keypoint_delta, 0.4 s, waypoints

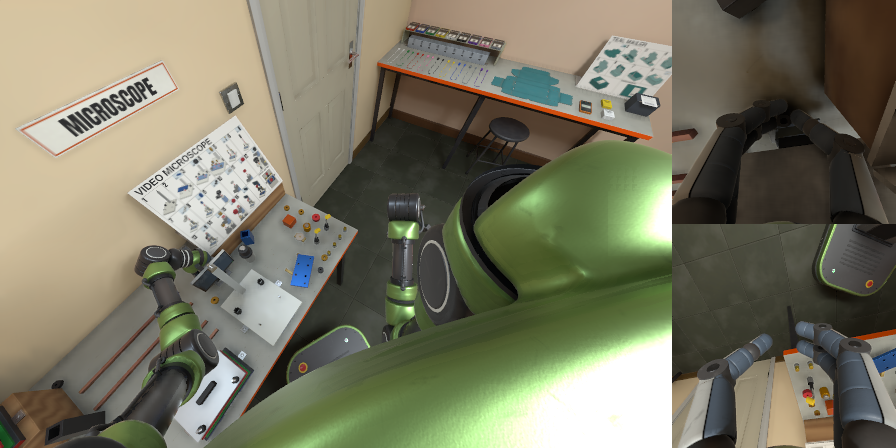R 218 692 390, 0 100 0, -63 0 -78, 26, tips 0 -22 145, 12 21 147, -12 21 146. L -487 858 297, 7 100 -3, 73 -2 69, 8, tips 0 16 145, 12 -5 146, -12 -14 147. Base. Camera 879, 0 85 52, 100 0 0

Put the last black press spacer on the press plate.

R500500500500500499500500499t500500500i500501499m500501500 L500478500494500494506500506t500493497i500503497m500506497 B500500500
